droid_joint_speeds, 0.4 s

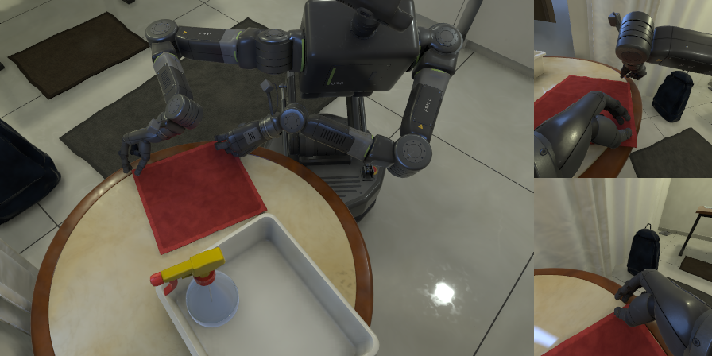R joints 130 113 -107 131 -148 98 -39, 378 -613 714, 50 -29 -82, -44 -90 6, 12, tips 14 33 125, 25 59 128, 7 62 125, -10 40 66, -21 39 59. L joints 93 -18 -89 97 -142 44 -89, 280 -374 714, -47 -56 -68, -67 73 -14, 12, tips 15 -34 125, 24 -61 126, 7 -62 126, -10 -41 62, -21 -39 57. Torso joints 48. Camera 1023 -284 1581, -57 3 -82, 4 100 0

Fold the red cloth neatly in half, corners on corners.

[-0.05, 0.05, -0.03, 0.05, -0.06, 0.00, 0.03, 0.65, 0.001, -0.006, 0.000, -0.003, 0.009, -0.003, -0.002, 0.006, 0.000, 0.000, 0.000, 0.000, 0.000, 0.000, 0.002, 0.07, -0.06, -0.02, 0.03, -0.01, 0.21, 0.04, 0.65, 0.000, 0.007, -0.001, -0.003, -0.008, 0.000, 0.000, -0.005, 0.000, 0.000, 0.000, 0.007, 0.000, 0.000, 0.003, 0.000]
